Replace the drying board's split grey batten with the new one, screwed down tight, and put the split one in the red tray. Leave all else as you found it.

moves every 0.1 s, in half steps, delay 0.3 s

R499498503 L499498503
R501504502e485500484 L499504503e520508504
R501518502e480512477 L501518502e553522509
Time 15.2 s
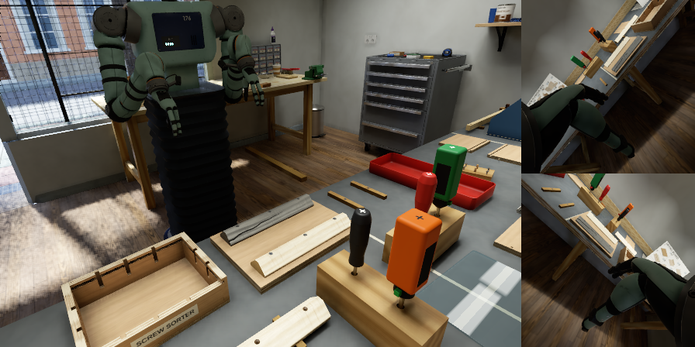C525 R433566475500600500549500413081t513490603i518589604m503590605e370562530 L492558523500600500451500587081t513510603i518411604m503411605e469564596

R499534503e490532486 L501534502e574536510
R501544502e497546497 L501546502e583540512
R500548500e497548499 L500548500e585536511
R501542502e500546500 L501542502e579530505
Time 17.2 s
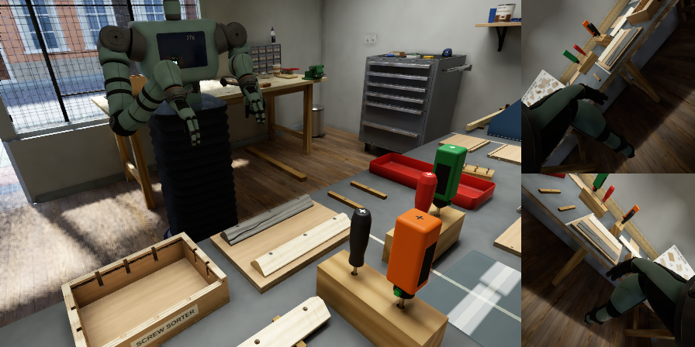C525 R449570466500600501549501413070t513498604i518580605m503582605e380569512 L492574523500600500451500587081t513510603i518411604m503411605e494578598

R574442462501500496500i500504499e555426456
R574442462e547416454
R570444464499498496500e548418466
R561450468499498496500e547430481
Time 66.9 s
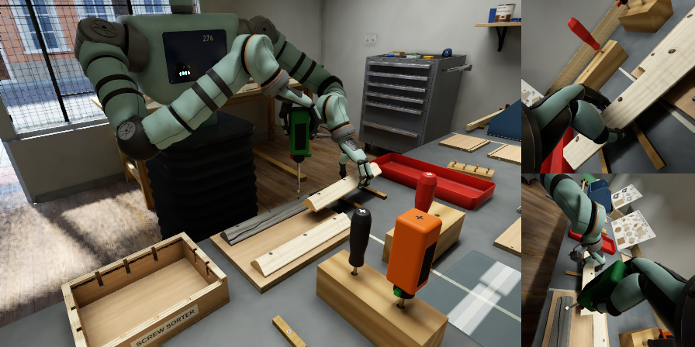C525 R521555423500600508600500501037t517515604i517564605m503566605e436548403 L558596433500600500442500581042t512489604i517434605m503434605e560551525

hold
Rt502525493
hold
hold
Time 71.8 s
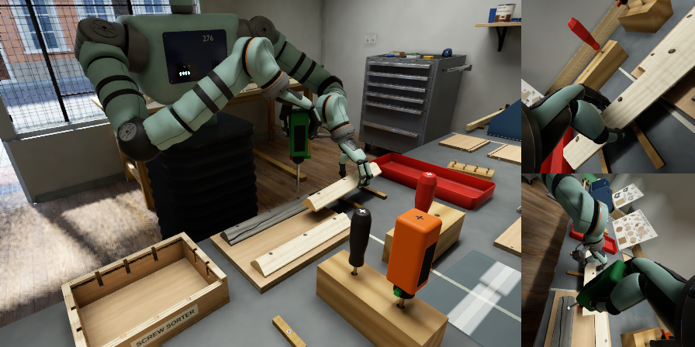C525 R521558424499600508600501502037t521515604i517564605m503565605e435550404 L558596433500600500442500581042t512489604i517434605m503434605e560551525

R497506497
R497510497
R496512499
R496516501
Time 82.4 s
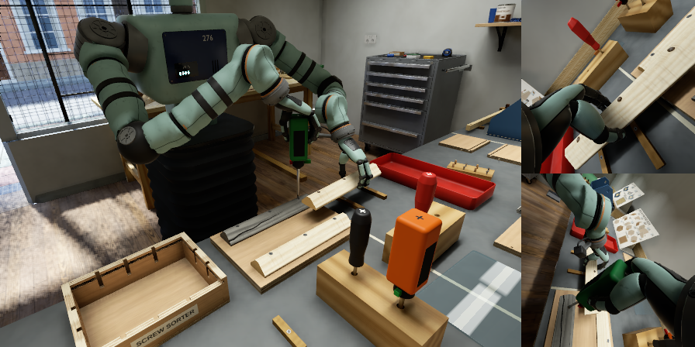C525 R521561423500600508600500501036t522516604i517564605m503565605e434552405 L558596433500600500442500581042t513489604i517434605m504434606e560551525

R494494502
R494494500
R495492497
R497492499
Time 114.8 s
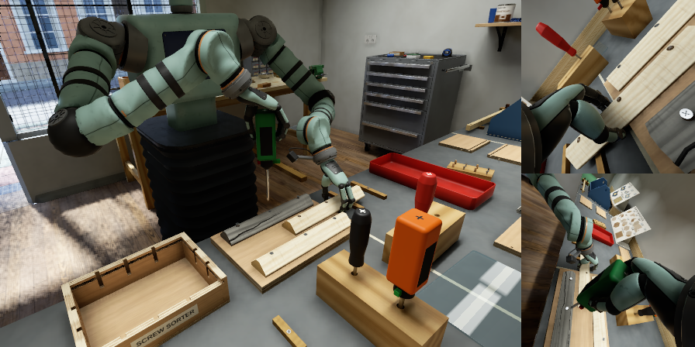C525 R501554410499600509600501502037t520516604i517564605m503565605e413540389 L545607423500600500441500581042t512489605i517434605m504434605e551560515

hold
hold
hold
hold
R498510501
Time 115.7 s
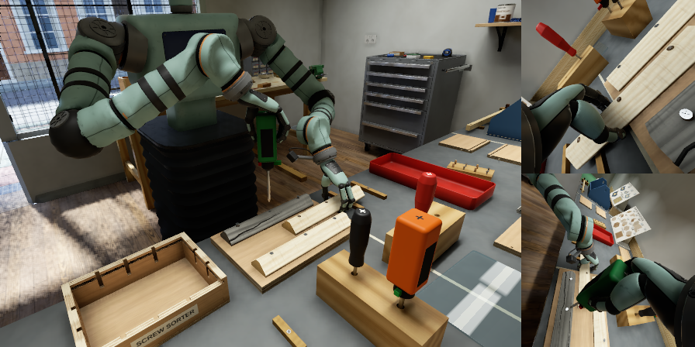C525 R501556410500600509600500502036t520516604i517564605m503565605e413542390 L545607423500600500441500581042t512489605i517434605m504434605e551560515

hold
R499496503
hold
R499496503
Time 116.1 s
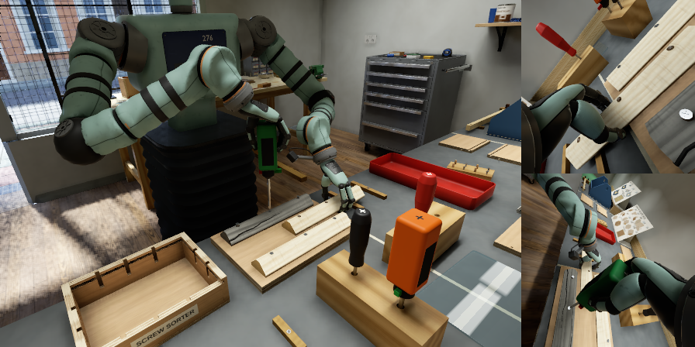C525 R501560410500600509600500502036t520516604i517564605m503565605e412545392 L545607423500600500441500581042t512489605i517434605m504434605e551560515

R499500503
R499504503
R497508503
R496512501
R498516501
R498522501
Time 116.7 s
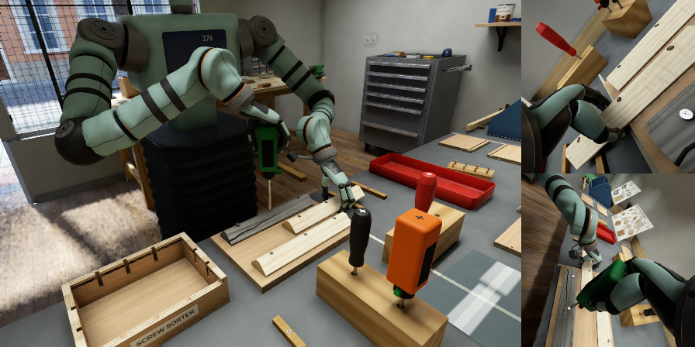C525 R502561410500600509600500501036t520516604i517564605m503565605e412546392 L545607423500600500441500581042t512489605i517434605m504434605e551560515

R498522501t495524493
hold
hold
hold
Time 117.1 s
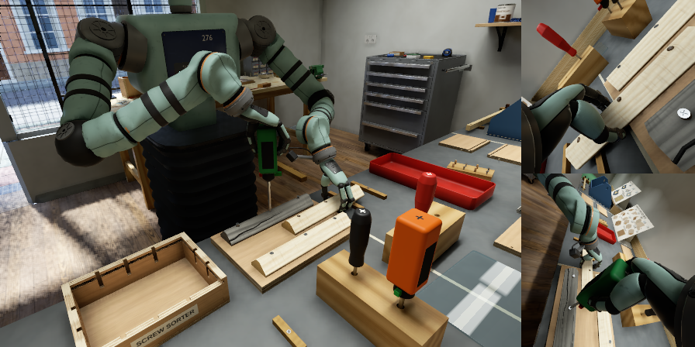C525 R501563410500600509600499501036t522516604i517564605m503564604e412547393 L544607424500600499441500581042t513489605i517434605m504434605e551560515

hold
R496516501
hold
R498516501
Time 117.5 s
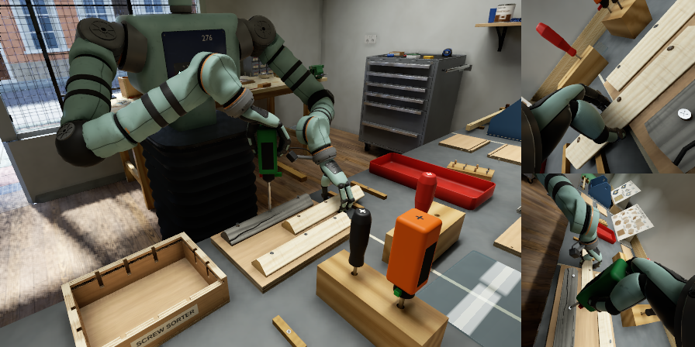C525 R502563410500600509600500501036t521516604i517564605m503564604e412547393 L545607423500600500441500581042t512489605i517434605m504434605e551560514

R498516501
R498516501
R496516501
R496516501
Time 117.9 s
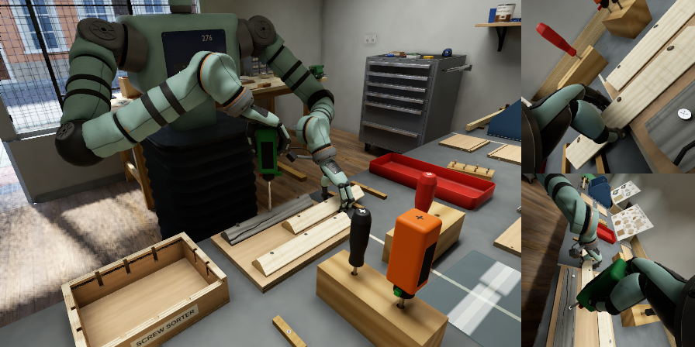C525 R502562410500600509600499501036t521516604i517564605m503564604e412547393 L545607423500600500441500581042t512489605i517434605m504434605e551560514

R498516501
R498514501
hold
hold
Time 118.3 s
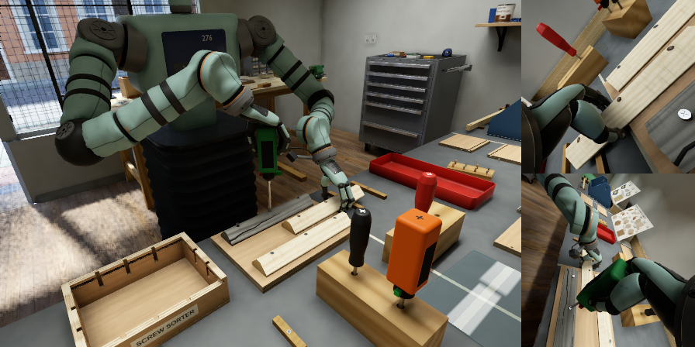C525 R502562410500600509600500501036t521516604i517564605m503564604e412547392 L545607423500600500441500581042t512489605i517434605m504434605e551560514

hold
hold
hold
R497518499
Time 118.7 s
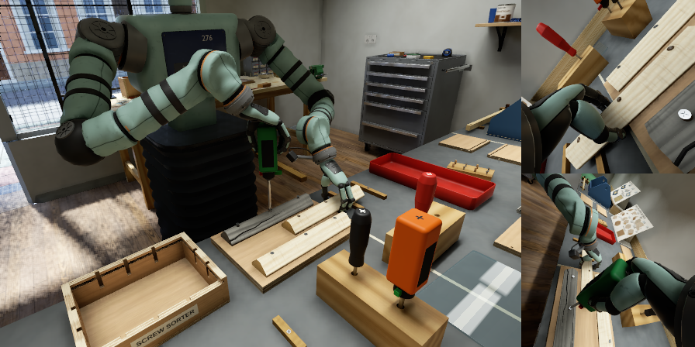C525 R502562410500600509600500501036t521516604i517564605m503564604e412546392 L545607423500600500441500581042t512489605i517434605m504434605e551560514

hold
hold
R496520501
hold
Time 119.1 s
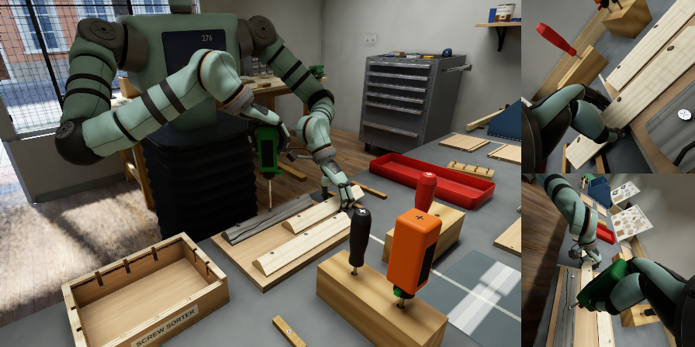C525 R502562410501600509600499501036t521516604i516564604m503564604e412546392 L545607423500600500441500581042t512489605i517434605m504434605e551560514

hold
hold
hold
R498518501
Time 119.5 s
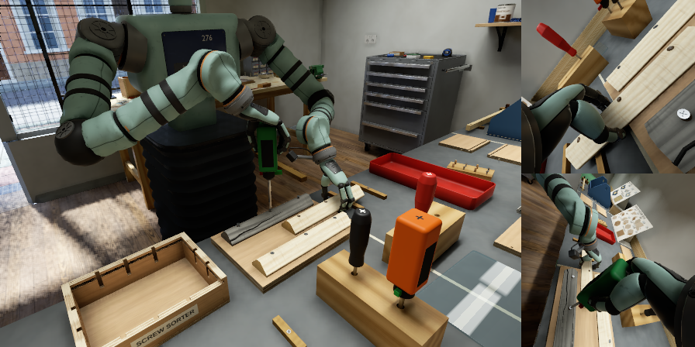C525 R502562410501600509600499501036t521516604i516564604m503564604e412547392 L545607423500600500441500581042t513489605i517434605m504434605e551560515

hold
hold
R496516501
hold
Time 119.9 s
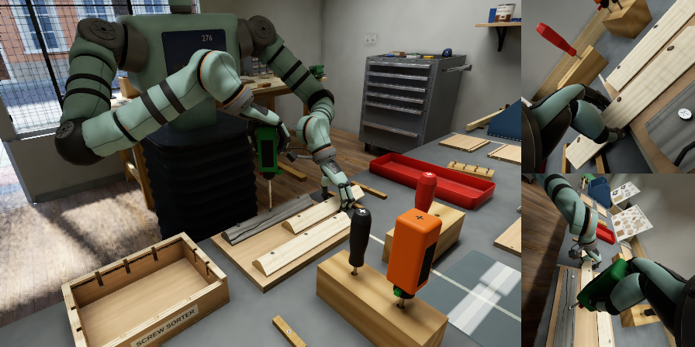C525 R502562410501600509600499501036t521516604i516564604m503564604e412547392 L545607423500600500441500581042t512489605i517434605m504434605e551560514

hold
hold
R497510503
R497478503
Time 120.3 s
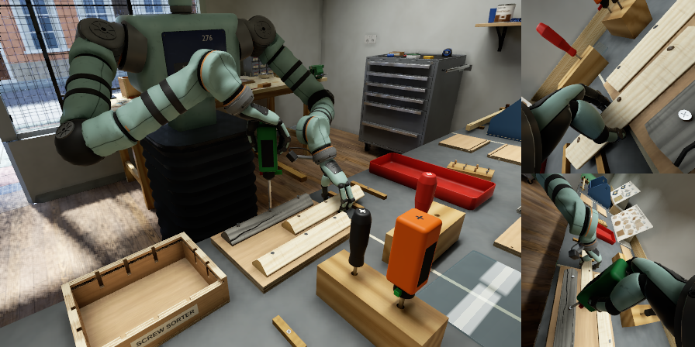C525 R502562410500600509600499501036t521516604i516564604m503564604e412547392 L545607423500600500441500581042t512489605i517434605m504434605e551560514

R497446505
R497450505
R497476505
hold
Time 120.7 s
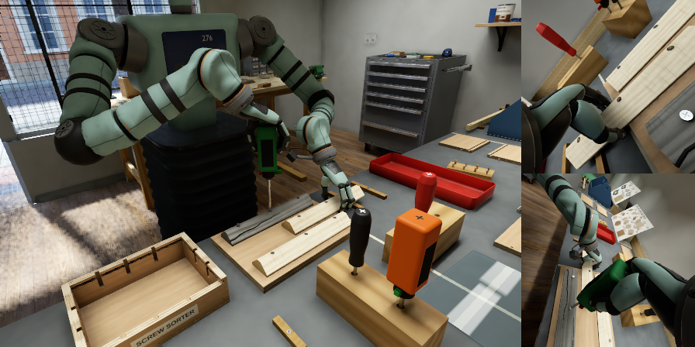C525 R502559411500600509600500501036t519516604i517564605m503565605e413543390 L545608423500600500441500581042t512489605i517434605m504434605e551561515

Rt500524493
Lt503470492
hold
R498494501
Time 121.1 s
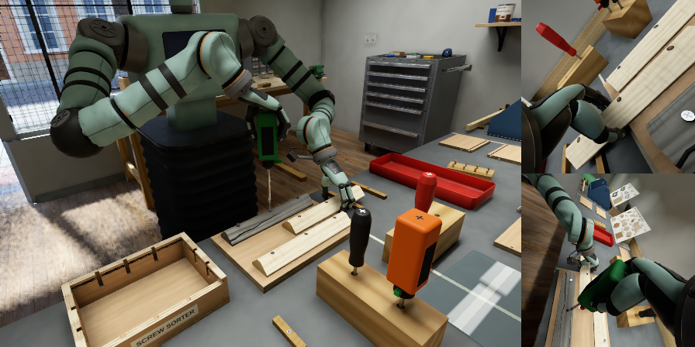C525 R502554411500600509600500501036t518516604i517564605m503565605e414541389 L545607423500600500441500581042t513489605i517434605m504434605e551561515

R498476501e508494498
R504460499
R530462489
R555472475502500499500t501525493
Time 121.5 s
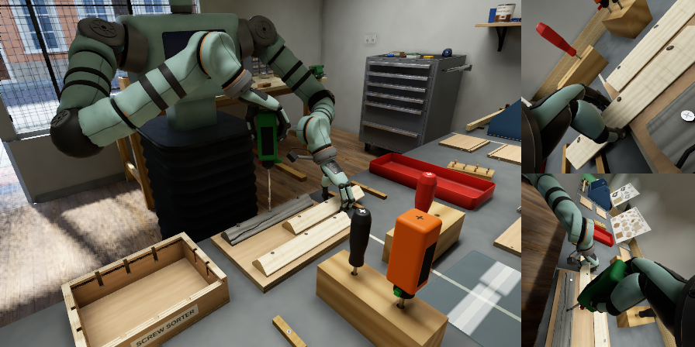C525 R502554411499600509600500501036t518516604i517564605m503565605e414540389 L545607423500600500441500581042t513489605i517434605m504434605e551561515

R562484470
R556492472502500499500
R542494481
R526494488
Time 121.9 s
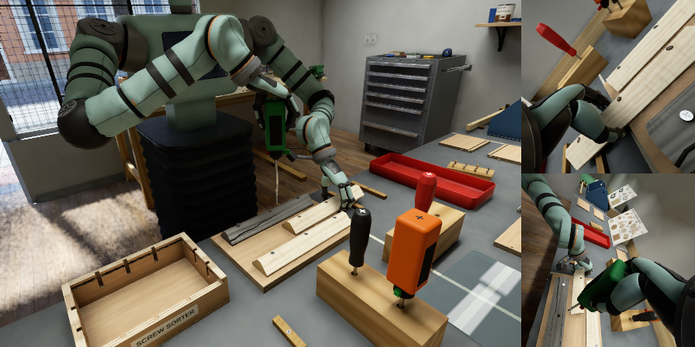C525 R510547407499599510600500502036t519516604i517564605m503565605e424535389 L545607423500600500441500581042t513489605i517434605m504434605e551561515

R509494495
R500494500
hold
hold
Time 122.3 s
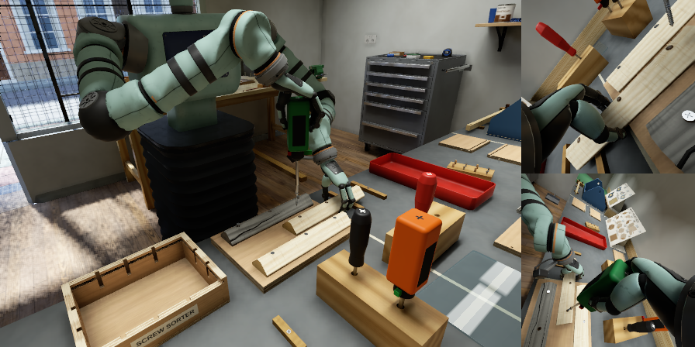C525 R518547403499599511600501502036t520516604i517564605m503565605e429533390 L545608423500600500441500581042t513489605i517434605m504434605e551561515

hold
hold
hold
Rt501525493
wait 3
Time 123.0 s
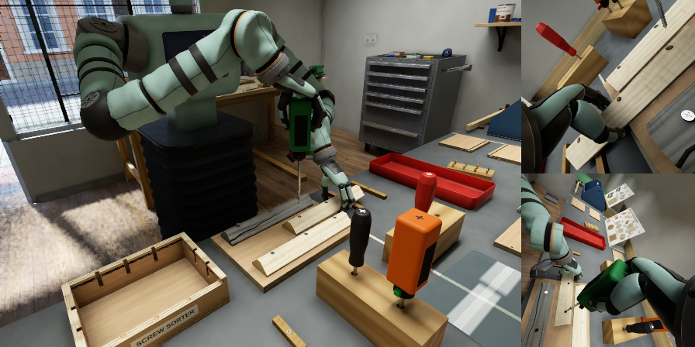C525 R519547403500599511600500502036t520516604i517564605m503565605e429533390 L545607423500600500441500581042t513489605i517434605m504434605e551561515

hold
hold
R496494501
hold
hold
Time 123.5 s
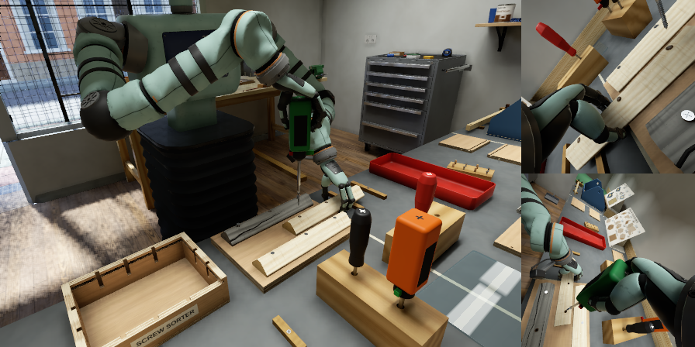C525 R519547403500599511600500502036t521516604i517564605m503565605e429533390 L545607423500600500441500581042t513489605i517434605m504434605e551561515

Lt501470492
hold
hold
hold
hold
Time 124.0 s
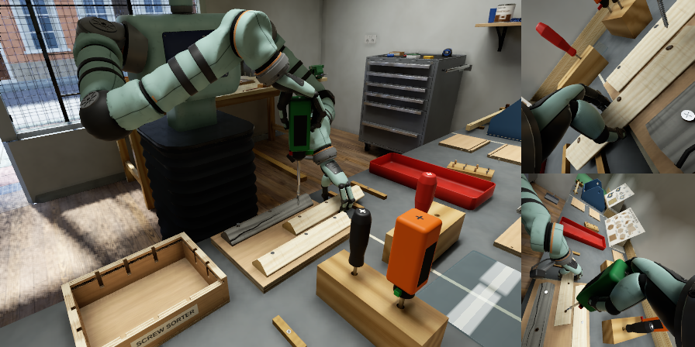C525 R518547403500599511600500502036t521516604i517564605m503565605e429533390 L545607423500600500441500581042t513489605i517434605m504434605e551561515

R500506500 Lt501476495i500515497m500510498
R502518499 L499498503t500491499i500506499m500504499
R501520502 Lt500501500i500499500m500499500
R499518503 L498496501t500501500
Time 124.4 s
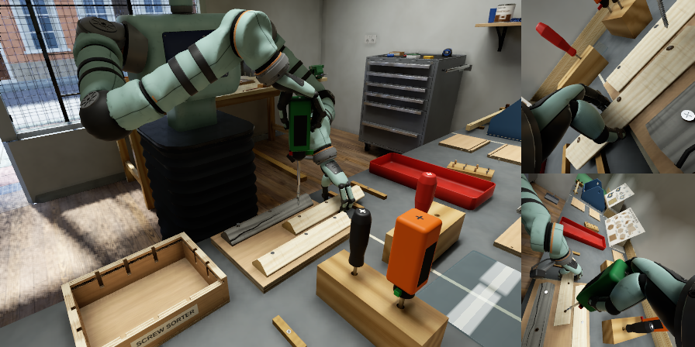C525 R519548402500599511600500502036t521516604i517564605m503565605e429534390 L545607423500600500441500581042t513489605i517434605m504434605e551561515

R498516501 Lt500501500i500498500m500498500
R498516501e499520511
R497520503
R497522503 Lt500496500i500502500m500502500
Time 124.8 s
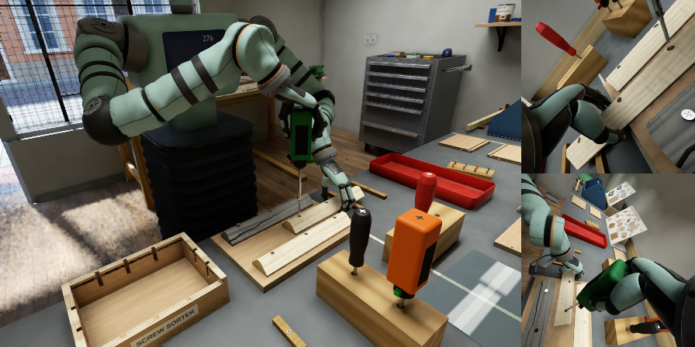C525 R519553402500599511600500502036t521516604i517564605m503565605e428537391 L545608423500600500441500581046t513491605i517432605m503432606e551561515

R498518501 Lt501490499i500506499m500504499
R497510499 Lt501483498i500510499m500506499
R491502497 Lt501482498i500511499m500506499
R486496494 Lt501485498i500509499
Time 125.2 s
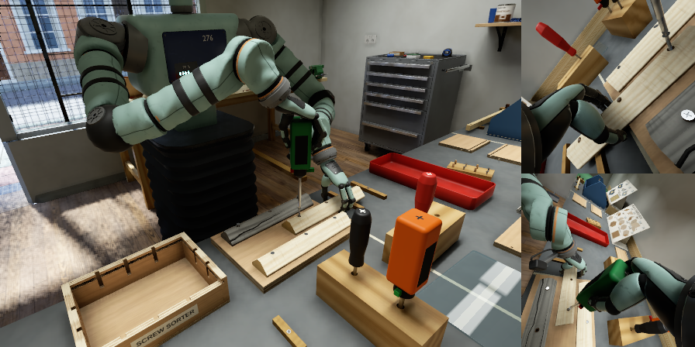C525 R519558403500599511600500502036t521516604i517564605m503565605e428540393 L545608423500600500441500581046t512491605i517432605m503432606e551561515

R485492492 Lt500490499i500507499m500504499
R485486492 Lt500493499i500505499
R487478493498500501500 Lt500494500i500504500m500503500
R486472494 Lt500495500i500503500m500502500
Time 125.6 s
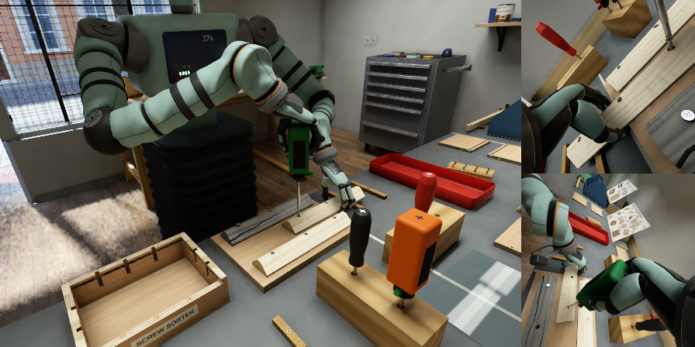C525 R517559401500599511600500502036t522516604i517565605m503565605e426542393 L545608423500600500441500581043t513489605i518433605m503433605e551561515

R477472493 Lt500496500i500502500
R464476490
R439484492
R419490494 Lt500495500
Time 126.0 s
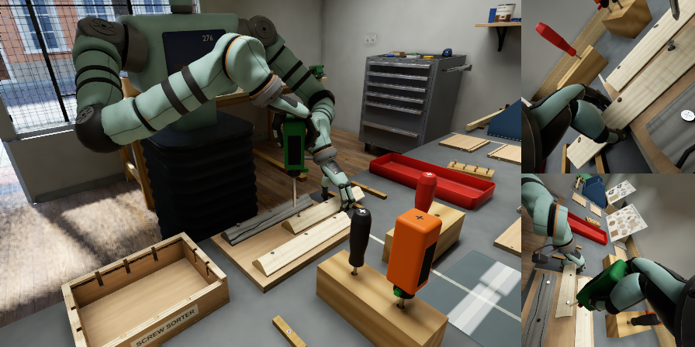C525 R515555399500599510600500502036t522516604i517565605m503565605e424540391 L545608423500600500441500581045t513490605i518433605m503433606e551561515

R410494492e422508493 Lt500494500
R412494492 Li499503500
R423494495 Lt501493499
R438496496 Lm500503499
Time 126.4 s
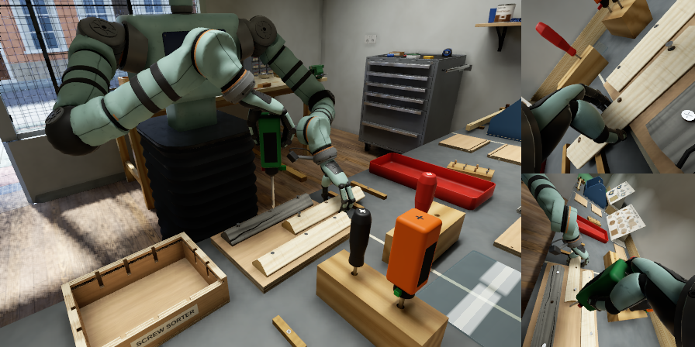C525 R498553397500600510600499501036t522516604i517565605m503565605e408540388 L545608423500600500441500581045t512490605i518433605m503433606e551560515

R455496497 Li500504499
R471496501
R484496503 Lt500495500i500503500m500502500
R494496502
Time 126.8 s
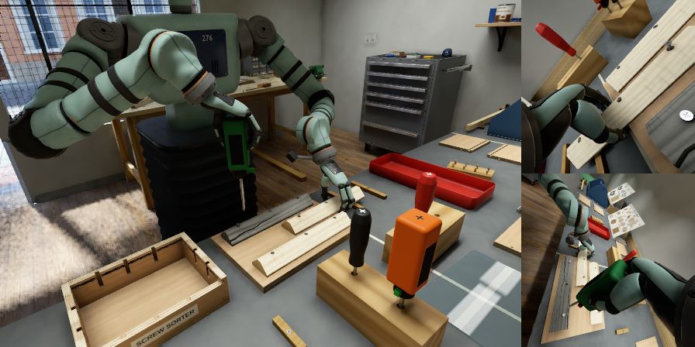C525 R485553396500599510600500501036t522516604i517565605m503565605e397540388 L545608423500600500441500581044t513490604i517433605m503433605e551560515

hold
hold
hold
hold
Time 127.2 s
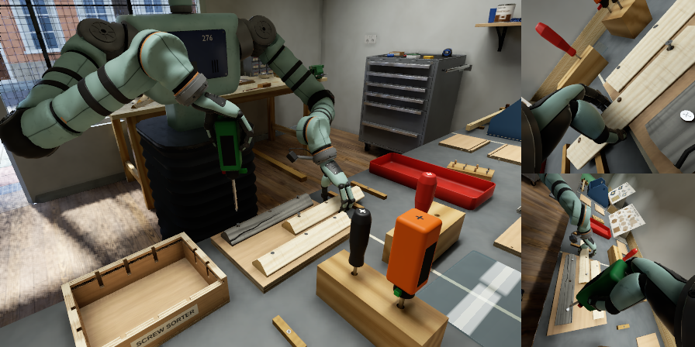C525 R482553396500599510600500502036t522516604i517565605m503565605e393539388 L545608423500600500441500581045t513490605i517433605m503433606e551560515

hold
hold
R501508502498498501500
R501522502496498499500t498524493
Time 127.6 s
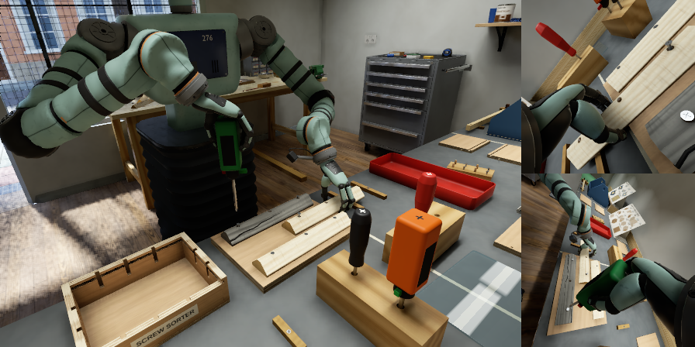C525 R482553396500599510600500502036t522516604i517565605m503565605e393539388 L545608423500600500441500581045t513490605i517433605m503433606e551560515

R501524502e502526514
R501518502498498501500
R499510503
R499500503
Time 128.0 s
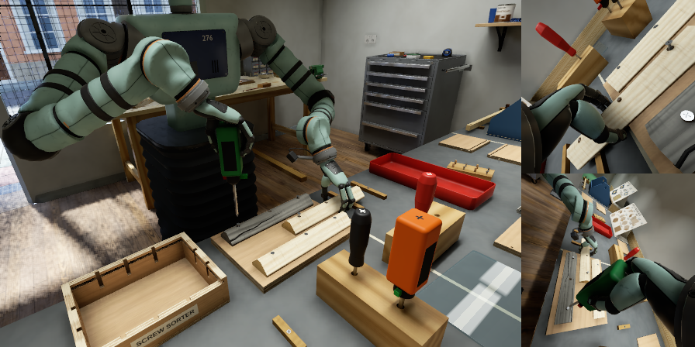C525 R482556395500600509600500503036t522516604i517565605m503565605e392541389 L545608423500600500441500581045t513490605i517433605m503433606e551560515

hold
hold
hold
hold
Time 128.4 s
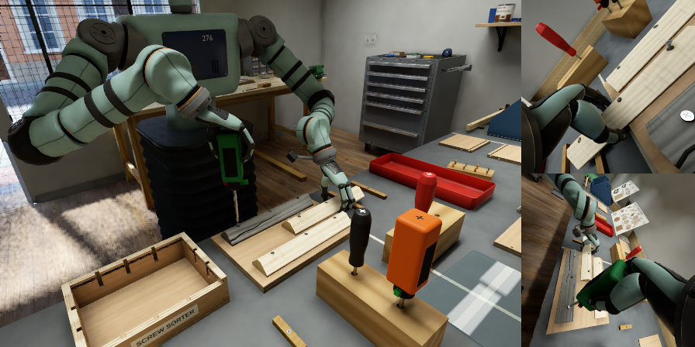C525 R483559395499600508600500503036t522516604i517565605m503565605e393544391 L545608423500600500441500581045t513490605i517433605m503433606e551560515

hold
hold
hold
R499496503
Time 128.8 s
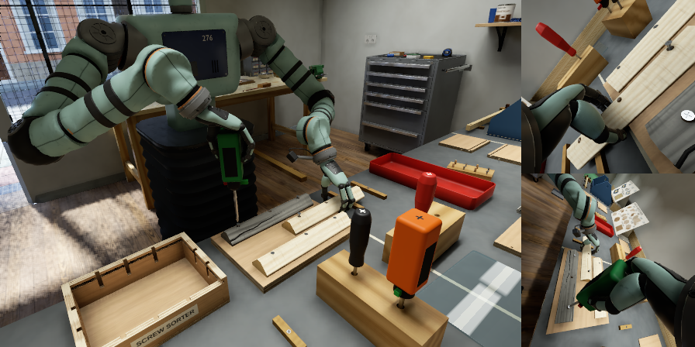C525 R482559395499600508600500503036t522516604i517565605m503565605e393544391 L545608423500600500441500581045t513490605i517433605m503433606e551560515

R499500503
R499504503 Lt499495500
R499508503
R499512503
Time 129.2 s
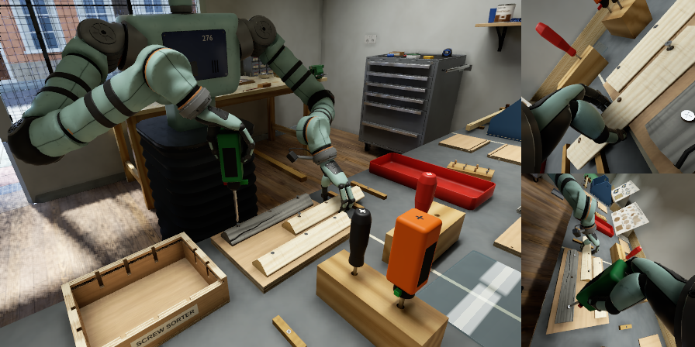C525 R482559395499600508600500503036t522516604i517565605m503565605e393544391 L545608423500600500441500581045t513490605i517433605m503433606e551560515

R498514501
R500516500 Lt499494499m500503499
R500516500 Lt500493499i500504499
R498516501t494524493
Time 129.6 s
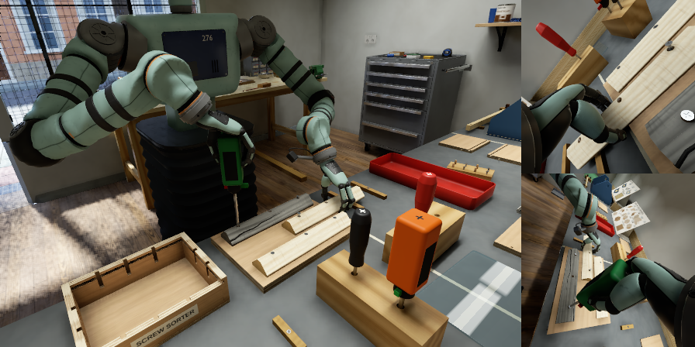C525 R482561396500600508600500503036t522516604i517565605m503565605e392545392 L545607423500600500441500581045t512490605i517433605m503433606e551560515

hold
Lt500494500i500503500m500502500
Lt500495500
hold
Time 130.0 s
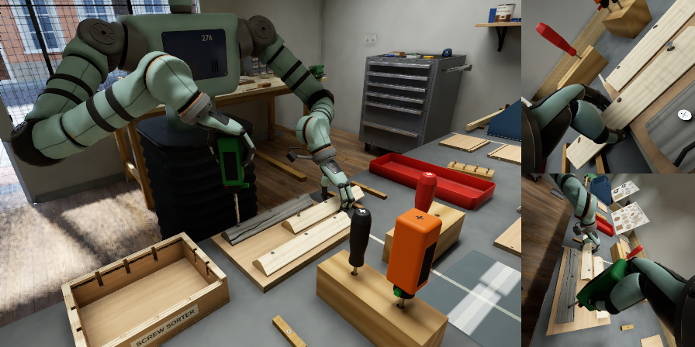C525 R483562396500600508600500503036t522516604i516565605m503564604e392546392 L545608424500600500441500581044t512490604i517433605m503433605e551560515

R498514501
Lt500494500
hold
hold
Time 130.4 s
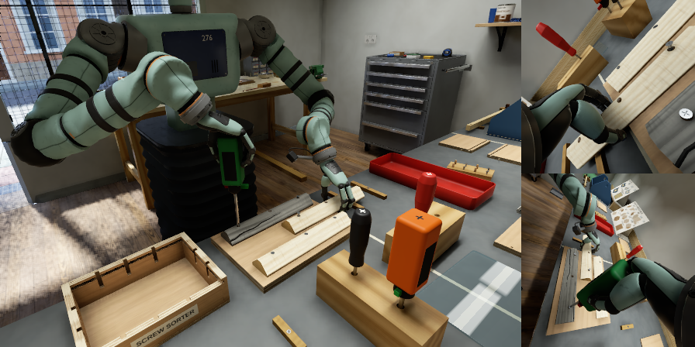C525 R483562396500600508600500502035t523517604i516564604m503564604e392546392 L545608423500600500441500581045t512490605i517433605m503433605e551560514

hold
R497508503
R497478505 Lt500493499i500504500m500503499
R497448505
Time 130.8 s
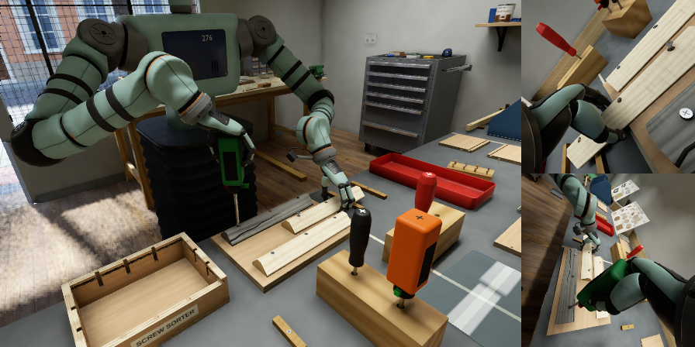C525 R483562396500600508600500503035t521516604i516564605m503564604e392546392 L545608423500600500441500581045t512490605i517433605m503433606e551560515

R499450504
hold
R497492505t499524493 Lt501494500i500503500m500502500
Lt501495500
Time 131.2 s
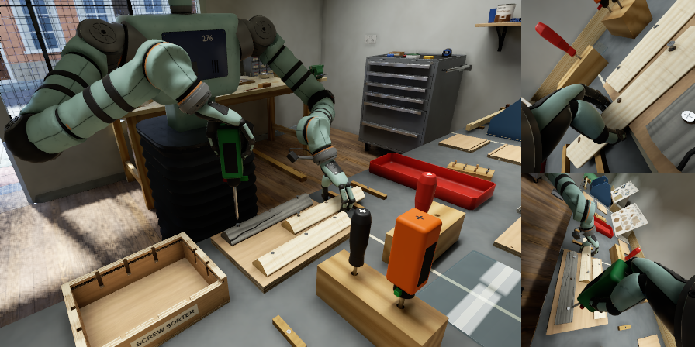C525 R483555396499600508600500503036t518516604i516565605m503565605e393542389 L545608423500600500441500581044t512490604i517433605m503433605e551561515

Lt501496500i500502500
hold
Rt500524493
Lt500495500i500503500
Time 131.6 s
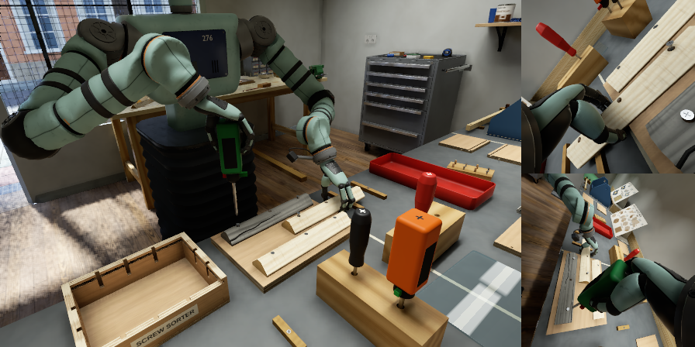C525 R482554396499600508600500503036t518516604i516565605m503565605e393540388 L545608423500600500441500581045t512490605i518433606m503433605e551560515

Lt500494500
R501496502
hold
Rt501524493
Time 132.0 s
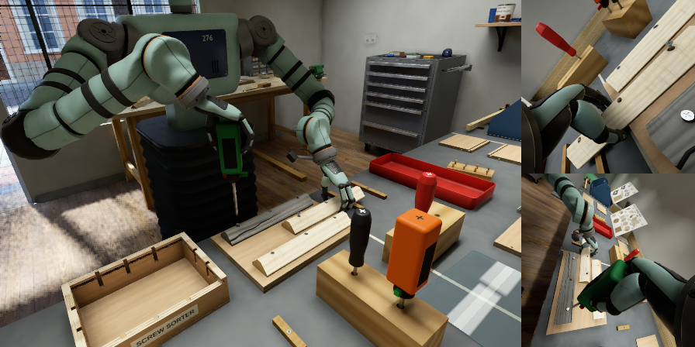C525 R482555396499600508600500503036t519516604i516565605m503565605e393540388 L545608423500600500441500581045t512490605i518433606m503433605e551560515

hold
hold
hold
R488482495e494498500 Lt500495500
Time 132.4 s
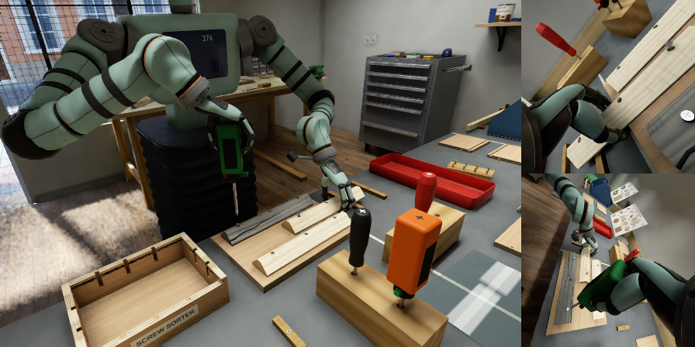C525 R483555396499600508600500503036t520516604i516565605m503565605e393540389 L545608423500600500441500581045t512490605i518433606m503433605e551560515

R474470485 L499498503t500498500i500501500m500501500
R458466471 Lt500501500i500499500m500499500
R441466460 Lt500501500
R430470450 L499496503t500502500i500498500m500498500
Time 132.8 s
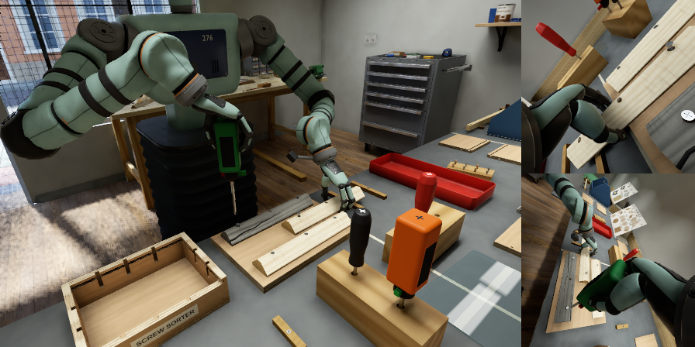C525 R481553395499600508600500503036t521516604i517565605m503565605e393540389 L545607423500600500441500581045t512490605i518433606m503433605e551560515

R424478444e438484511 L499490503t500503500i500497500m500497500
R424484444 L501480502t500503500i500497500m500497500
R427486447 L500472500t500502500i500497500m500497500
R438486454 L501466502e510488493
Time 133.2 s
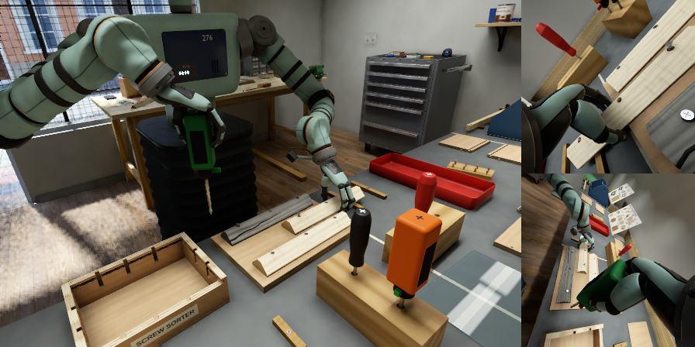C525 R468547385500600508600500503036t521516604i517565605m503565605e381534388 L545607423500600500441500581048t512492605i518431606m503431606e551560515

R449488463 L499462503e513486494
R465490473 L499468503
R476490484 L501476502
R487494493
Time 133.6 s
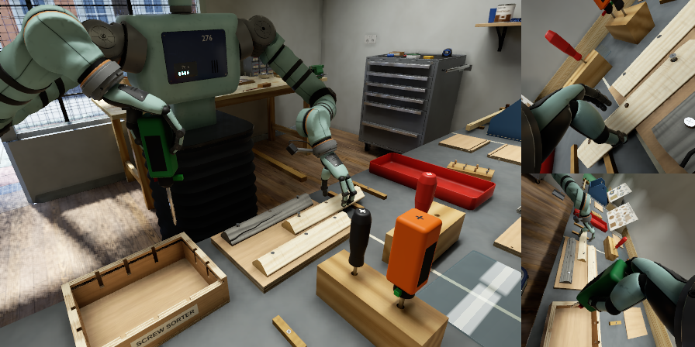C525 R452544373500600508600500503036t521516604i517565605m503565605e368530392 L544600423500600500441500581053t512494605i518428606m503428606e553558514

hold
Lt501500500
Rt501524493
hold
